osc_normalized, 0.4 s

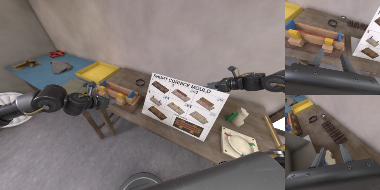R 520 -562 188, 72 32 -61, 41 -91 1, 46. L 568 80 165, 61 -53 -59, -66 -75 0, 54. Base. Camera 129 -20 590, 70 -16 -69, -23 -97 0

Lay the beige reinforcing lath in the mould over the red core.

[-0.478, -0.395, 0.006, 0.005, -0.020, -0.413, 0.16, -0.062, 0.030, 0.012, 0.009, 0.008, 0.001, 0.02, 0.001, 0.000, 0.001]
